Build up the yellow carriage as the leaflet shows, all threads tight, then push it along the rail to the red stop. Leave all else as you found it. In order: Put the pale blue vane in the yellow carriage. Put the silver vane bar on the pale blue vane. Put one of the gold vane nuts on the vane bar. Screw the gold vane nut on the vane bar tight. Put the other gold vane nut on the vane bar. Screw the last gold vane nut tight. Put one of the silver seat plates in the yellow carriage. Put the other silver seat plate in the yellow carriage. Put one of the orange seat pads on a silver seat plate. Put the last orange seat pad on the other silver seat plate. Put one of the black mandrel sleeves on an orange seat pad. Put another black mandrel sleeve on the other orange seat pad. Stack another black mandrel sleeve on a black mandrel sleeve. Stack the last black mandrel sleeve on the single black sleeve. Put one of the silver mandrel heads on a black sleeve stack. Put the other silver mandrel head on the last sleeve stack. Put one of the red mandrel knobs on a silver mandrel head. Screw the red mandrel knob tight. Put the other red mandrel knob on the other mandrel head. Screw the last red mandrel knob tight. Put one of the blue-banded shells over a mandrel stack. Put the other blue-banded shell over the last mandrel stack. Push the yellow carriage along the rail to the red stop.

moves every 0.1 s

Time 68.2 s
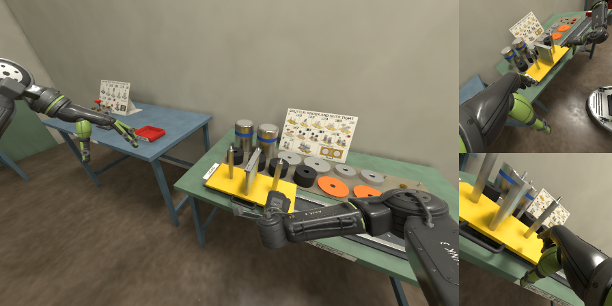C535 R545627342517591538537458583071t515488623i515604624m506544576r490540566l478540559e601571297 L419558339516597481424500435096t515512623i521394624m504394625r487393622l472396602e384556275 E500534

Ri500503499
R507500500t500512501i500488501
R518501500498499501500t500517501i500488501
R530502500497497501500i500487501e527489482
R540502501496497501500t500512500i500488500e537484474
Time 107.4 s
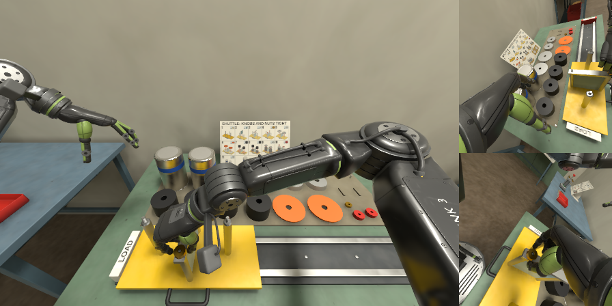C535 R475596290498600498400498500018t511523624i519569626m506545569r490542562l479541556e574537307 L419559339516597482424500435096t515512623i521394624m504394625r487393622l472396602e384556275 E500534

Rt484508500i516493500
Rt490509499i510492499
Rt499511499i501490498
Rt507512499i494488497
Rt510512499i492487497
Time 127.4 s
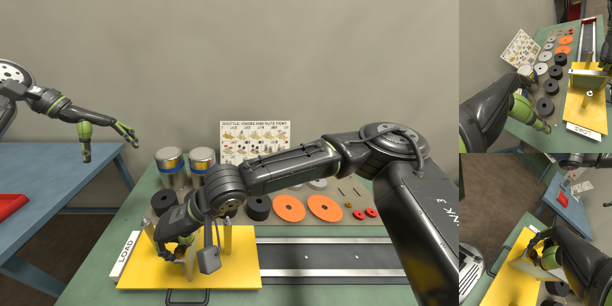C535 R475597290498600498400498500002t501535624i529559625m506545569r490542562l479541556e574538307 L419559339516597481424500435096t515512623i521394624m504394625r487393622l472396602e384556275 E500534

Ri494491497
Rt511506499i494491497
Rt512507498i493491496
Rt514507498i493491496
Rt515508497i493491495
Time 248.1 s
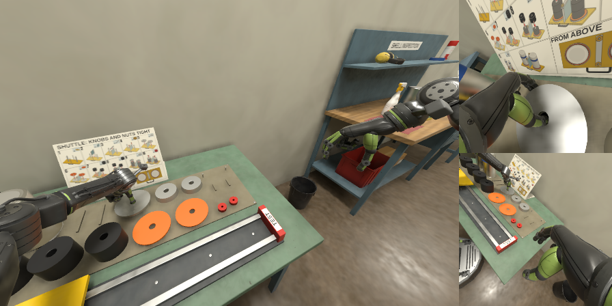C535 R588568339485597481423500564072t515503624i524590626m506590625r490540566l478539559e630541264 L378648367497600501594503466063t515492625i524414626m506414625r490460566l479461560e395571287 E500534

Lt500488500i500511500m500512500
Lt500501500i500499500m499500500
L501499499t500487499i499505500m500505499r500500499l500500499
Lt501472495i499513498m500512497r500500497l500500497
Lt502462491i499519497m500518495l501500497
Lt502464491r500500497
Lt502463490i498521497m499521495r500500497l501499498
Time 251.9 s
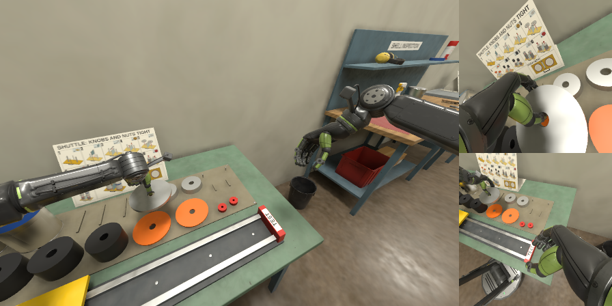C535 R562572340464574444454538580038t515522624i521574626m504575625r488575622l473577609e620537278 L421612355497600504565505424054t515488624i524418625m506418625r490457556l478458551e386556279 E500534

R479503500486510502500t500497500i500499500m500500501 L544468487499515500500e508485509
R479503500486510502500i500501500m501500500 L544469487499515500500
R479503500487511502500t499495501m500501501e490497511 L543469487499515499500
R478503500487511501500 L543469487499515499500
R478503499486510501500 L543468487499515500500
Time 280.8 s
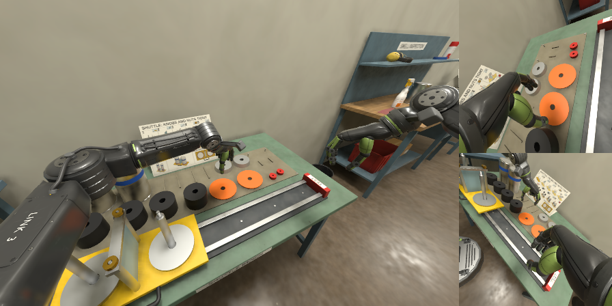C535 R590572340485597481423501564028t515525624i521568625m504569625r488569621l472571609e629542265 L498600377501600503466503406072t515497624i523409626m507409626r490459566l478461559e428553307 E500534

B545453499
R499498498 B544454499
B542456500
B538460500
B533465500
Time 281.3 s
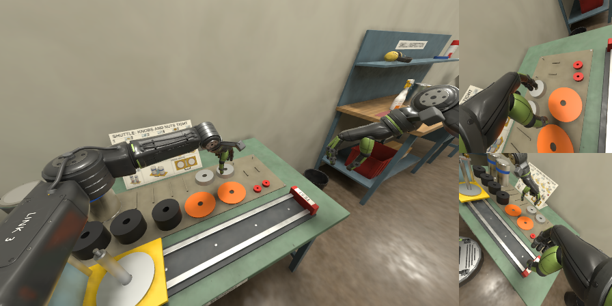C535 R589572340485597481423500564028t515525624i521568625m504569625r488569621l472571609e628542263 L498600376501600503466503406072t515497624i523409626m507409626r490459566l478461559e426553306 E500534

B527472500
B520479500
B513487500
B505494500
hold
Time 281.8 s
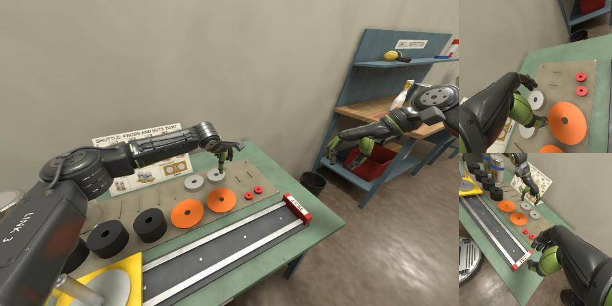C535 R588572339485597481423500564028t515525624i521568625m504569625r488569621l472571609e628542263 L497600376501600503466503406072t515497624i523409626m507409626r490459566l478461559e425552306 E500534

hold
hold
hold
hold
hold
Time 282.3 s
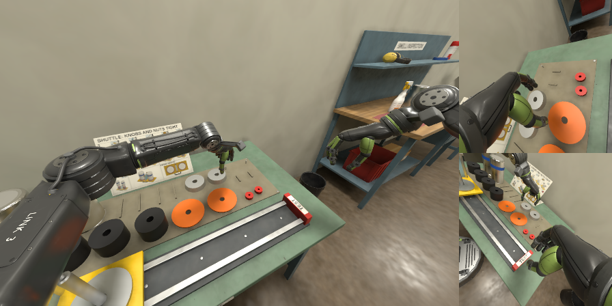C535 R589572340485597481423500564028t515525624i521568625m504569625r488569621l472571609e629542264 L498600377501600503466503406072t515497624i523409626m507409626r490459566l478461559e427553307 E500534

L498498498500500500500
L498498498
hold
L499501499
L498510500
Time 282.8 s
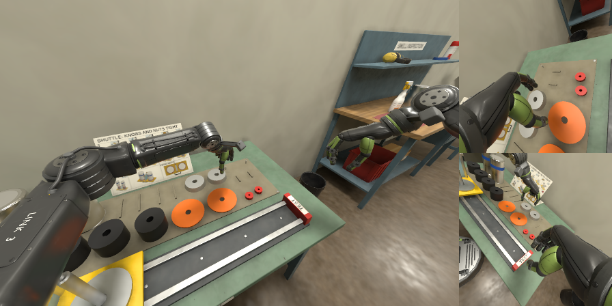C535 R589572340485597481423500564028t515525624i521568625m504569625r488569621l472571609e629542264 L498600377501600503466503406072t515497624i523409626m507409626r490459566l478461559e427553307 E500534

L497521501
L497532501
L497540501500500499500
L498546500e503523499
L499549500e505524498
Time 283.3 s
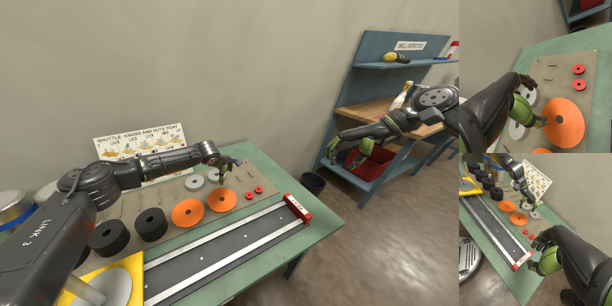C535 R589572340485597481423500564028t515525624i521568625m504569625r488569621l472571609e629542264 L497620378501600503466503406072t515497624i523409626m507409626r490459566l478461559e428563307 E500534

L500545499e507525498
L500539498e507521498
L499529499
L499519499
L499509499
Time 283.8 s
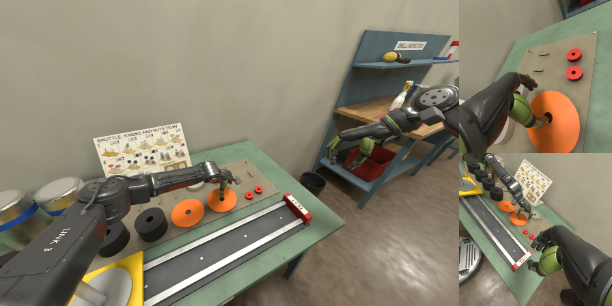C535 R589572340485597481423500564028t515525624i521568625m504569625r488569621l472571609e629542264 L497639378501600503467503406072t515497624i523409626m507409626r490459566l478461559e431573306 E500534

L499503499
hold
hold
hold
L497502503
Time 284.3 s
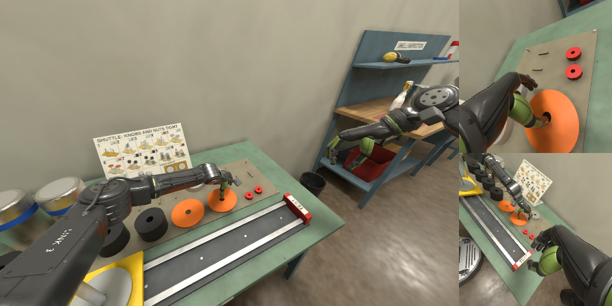C535 R589572340485597481423500564028t515525624i521568625m504569625r488569621l472571609e629542264 L497640378501600503467503406072t515497624i523409626m507409626r490459566l478461559e431573306 E500534

L494506507501500499500
L495512506
L497515503
L498515501
L499512500
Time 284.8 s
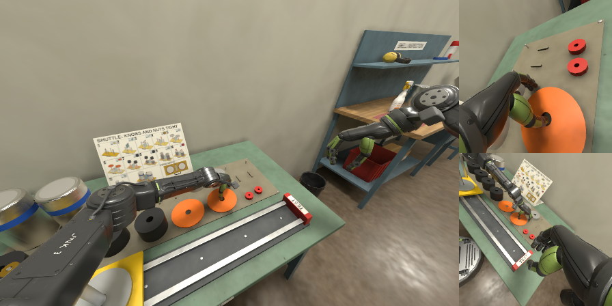C535 R589572340485597481423500564028t515525624i521568625m504569625r488569621l472571609e629542264 L495648381502600503467504406072t515497624i523409626m507409626r490459566l478461559e433577305 E500534

L499508498
hold
L499499499
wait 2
Lt500494500i501505500m499506500
Lt500488500i501511500m499512500
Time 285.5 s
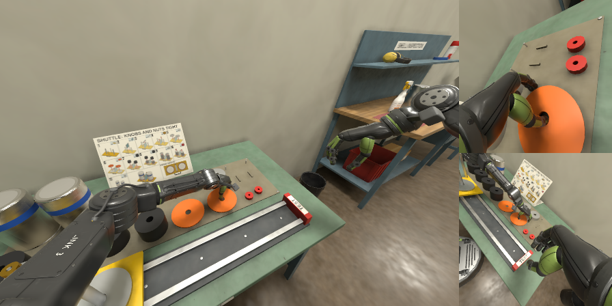C535 R589572340485597481423500564028t515525624i521568625m504569625r488569621l472571609e629542264 L495650381502600504467504406067t515495624i524412626m506412626r490459566l478461559e434579305 E500534

Lt500488500i500511500m500512500
Lt500489500i500511500m500511500
Lt500497500i499500500m500502499
Lt501487498i499504499m500505498r500500498l501500498
Lt502476496i499508499m500509497r500500497
Lt502474495i499511498m500512497l501499497
Lt501473495i499514498m500515497r500500497
Lr500500497l501500498
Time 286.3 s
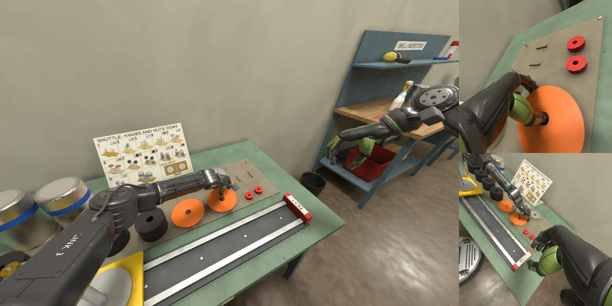C535 R589572340485597481423500564028t515525624i521568625m504569625r488569621l472571609e629542264 L495650381502600504467504406052t515486624i524419625m506419625r490459563l479460557e434579305 E500534

Ll500500498
Lr500500497l500500498
hold
Lr500499497l500499498
Rt500496501i500506501m500502500
Rt500485503i501518503m500511502r500490495l501495499 L499499499
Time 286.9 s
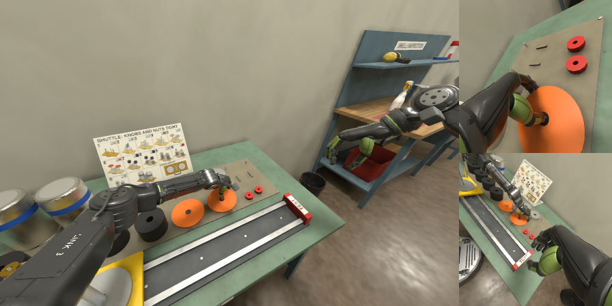C535 R589572340485597481423500564032t515523625i521571626m504570626r488568621l472571609e629542264 L495650381502600503467504406052t515487624i524419625m506420625r490459558l479459553e434579305 E500534

Rt500472501i501526501m501525502r501474476l504479489 Lr499499498l500499498
Rt500470499i502531498m502532500r502471455l507469471
Rt500477496m502527498r502482456l506475457
Rt500487497i501512497r501497470l503489465
Rr501502487l501498481
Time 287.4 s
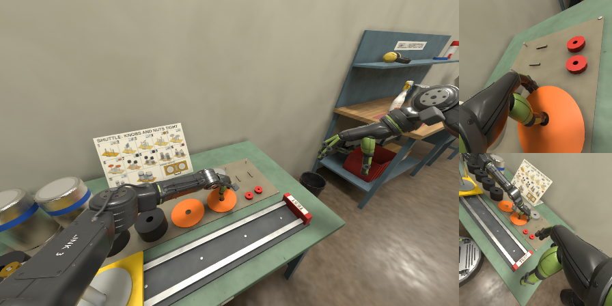C535 R589572340485597481423500564096t515489623i524605624m506606626r490540570l479539566e629542264 L495650381502600503467504406052t515487624i524419625m506420625r490458556l478458551e434579305 E500534

hold
Rl500500498
R498499499t500505502i500492502m500494500r500500499l500501496 L499497499
R494500499497502500500t500512502i500484502m500488500r500500499 L499489499
R490500500494504500500t500511501i500485501m500488500 L498478498
R485501500492507501500t500512500i500490500m500488500 L496468496500499500500e490481503
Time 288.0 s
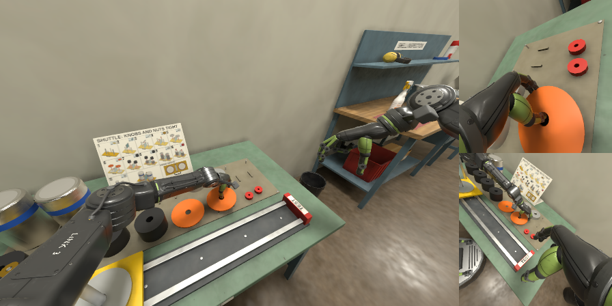C535 R587572340484596477425503566081t515498625i524591626m506596625r490540566l479539560e628541266 L495645381502600504467504406052t515487624i524420625m506420625r490458556l478459551e432577305 E500534

R481502500490509501500t500509500i500491500m500488500 L494461492500498500500e485476502
R479502500488509501500t500511500i500490500m500488500 L490457486500496500500
R477502501486510502500t500512500i500490500m500488500 L486457481500494500500
R477502501486511502500t500510500i500490500m500488500 L482457477499492500500
R477503501486511501500t500510500i500495500m500495500 L480458474499491500500
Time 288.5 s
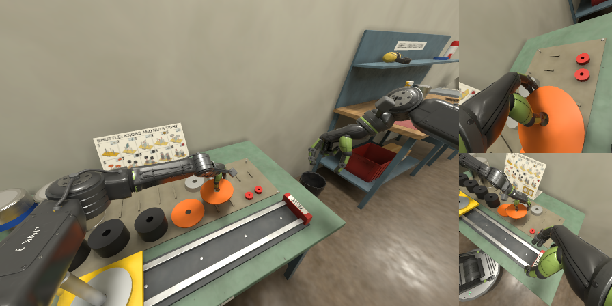C535 R576574340476588459438519576050t515513625i524578626m506578626r490540566l479539559e625539272 L489623373502600504476505403052t515487624i524420625m506420625r490458556l478458551e420565304 E500534

R477503500487510501500t500508500i500494500m500495500 L480459473499491501500e477475492
R477503500487510502500t500503499i500496499m500497499 L480459473499491501500
R478503500487511502500t501514497i499490498m500490498r500500498l500500498e490495513 L479459473499491500500
R478503501486511501500t500505499i500497499m500497499r500500499l500499500 L479459473499491500500
R477502500486510501500t501514498i500494499m500494499r500501498l500500498 L480459473499490501500
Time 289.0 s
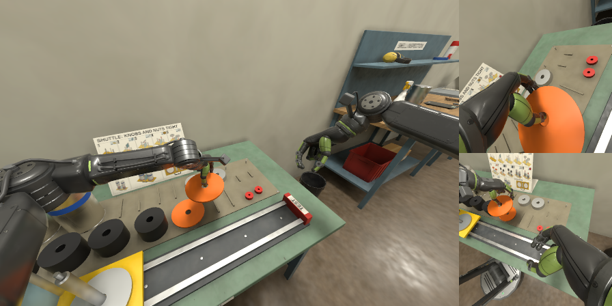C535 R564576341463574444454538580026t515527623i523568624m506569624r490540565l479539558e619537278 L479601358501600505493505400052t515487624i524420625m506420625r490458556l478458551e407553298 E500534

R477504500487510502500t500494501i501505501m500504501r500500501l500500501 L480460474499491501500
R478504500487511502500 L482464477499492500500
R478504500486511501500 L485469480499493500500
R478503500486510501500 L488475484499494500500e494485493
R478503500487510502500 L492482489499496500500
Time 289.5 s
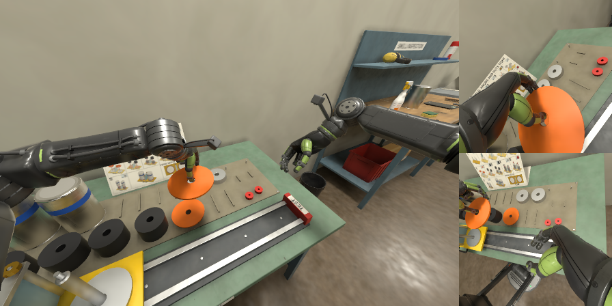C535 R551578341450557435468558575036t515521624i524572625m506572625r490540566l479539559e615537284 L471583347500600504507504400052t515487624i524420625m506420625r490458556l478459551e401544293 E500534

R478504499487511502500e491498509 L495491494
R478504499486511501500 L498496497
R478503499486511501500
R478504499486511502500
R478503499487510502500e493512510
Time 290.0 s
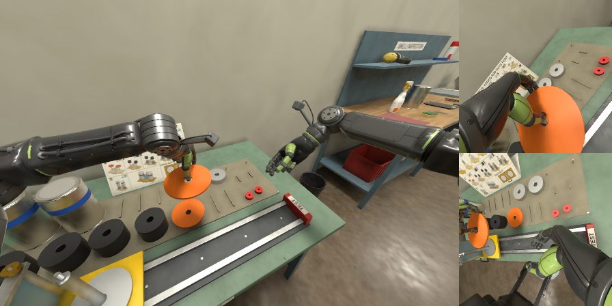C535 R539580341434537434481576562036t515521624i524572625m506572625r490540566l479539559e610538289 L469581345500600504508504400052t515487624i524420625m506420625r490458556l478459551e400542292 E500534

R479503499487510501500e494514509
R479504498486511501500e494514509
R478503498486511502500e495514507
R478504498487510502500e495513506
R478503498487510502500e494513507
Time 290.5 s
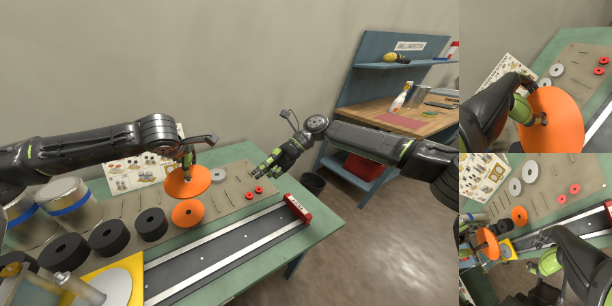C535 R526581341421519442489589544036t515521624i524572625m506572625r490540566l479539559e608545293 L470581345500600504508504400052t515487624i524420625m506420625r490458556l478459551e400542292 E500534

R478503498486511502500e494513507
R478503499486511501500e494510505
R479503498486510501500e494511505
R479504497486510502500e494515506
R478503498487511502500e494515506
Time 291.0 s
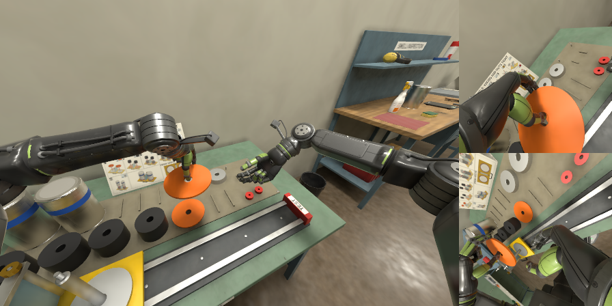C535 R514583341410503456494598520036t515521624i524572625m506572625r490540566l479539559e605552296 L470581345500600504508504400052t515487624i524420625m506420625r490458556l478459551e400542292 E500534

R479503498487511501500e494513505
R481502498488509501500
R483502498490508501500 Lt503473495i499512499m499514497r500499499
R487501498492506501500e495509503
R492501498494504501500e497511502 Le501502501
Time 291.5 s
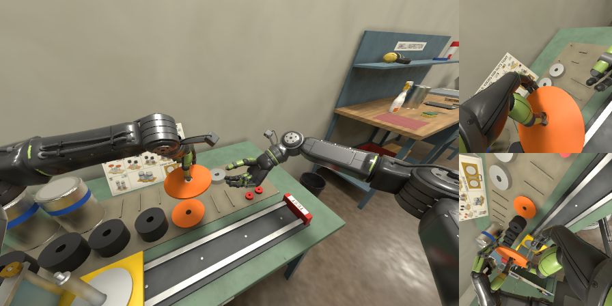C535 R504584342404494471494600500036t515521624i524572625m506572625r490540566l479539559e602556297 L470581345500600504508504400052t515487624i524420625m506420625r490458556l478458551e401542292 E500534

R496500498
hold
R500500499500501500500
hold
hold
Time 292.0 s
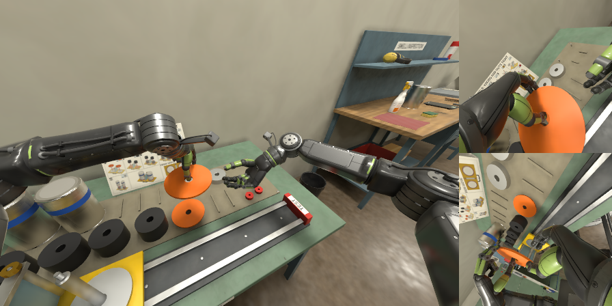C535 R502585342404493474493600498036t515521624i524572625m506572625r490540566l479539559e602558297 L470581345500600504508504400052t516487624i524420625m506420625r490457556l478458551e400543292 E500534

hold
hold
R501498499 L501499499t501473495
R502498499
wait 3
B498502500
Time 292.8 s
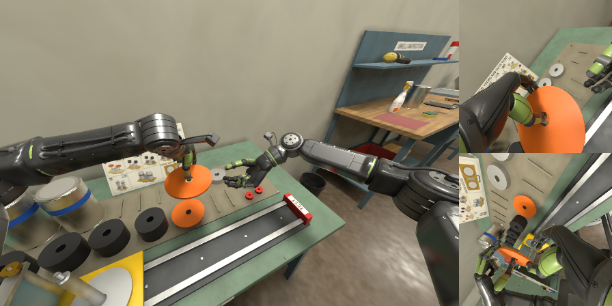C535 R503585342404493474493600498036t515521624i524572625m506572625r490540566l479539559e602558297 L470581345500600504508504400052t516487624i524420625m506420625r490457556l478458551e401543292 E500534

B493507500
B485515500
B477523500
Lt500473495 B470530500
B464537500
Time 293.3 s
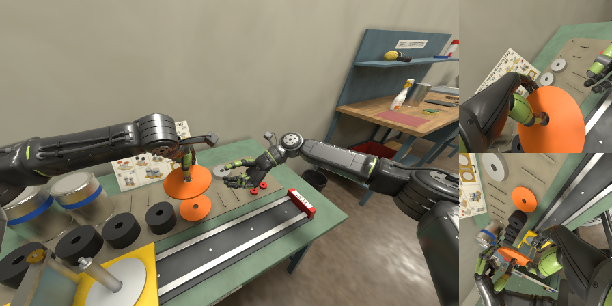C535 R502585341404493474493600498036t515521624i524572625m506572625r490540566l479539559e602558296 L469581344499600504508504400052t515487624i524420625m506420625r490457556l478458551e399542291 E500534

B460541500
B457544500
B455546500
B454546500
R499499499 B455545500
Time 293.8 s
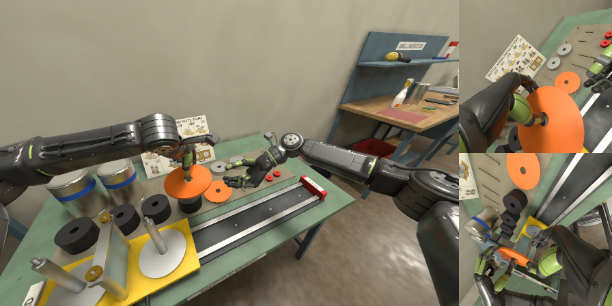C535 R503585341404493474493600498036t515521624i524572625m506572625r490540566l479539559e603558297 L470581345500600504508504400052t514487624i524420625m506420625r490457556l478458551e401543292 E500534

B458543500
B461539500
B466534500
B473528500
B480521500
